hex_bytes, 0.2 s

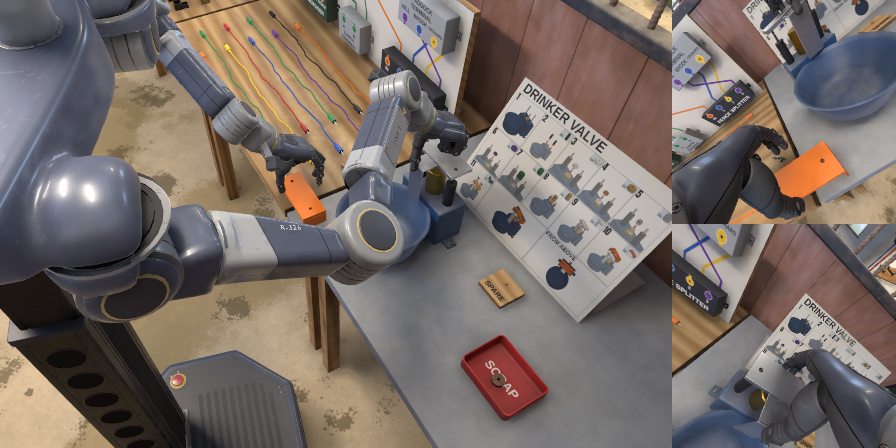R 193 773 802, 3 100 0, 87 -3 48, 83, tips 15 -2 125, 24 96 126, 6 96 126, -10 43 56, -22 42 51. L -86 897 852, 0 100 0, -88 0 -47, 71, tips 15 -4 125, 24 -90 126, 6 -90 125, -10 -40 66, -21 -39 60. Base. Camera 978, 0 78 63, 100 1 0

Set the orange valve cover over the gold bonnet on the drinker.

80F7F08068008008004A5800800800800800800800800800800800800800800800800800800800800800434800800800800800800800800800800800800800800800800800800
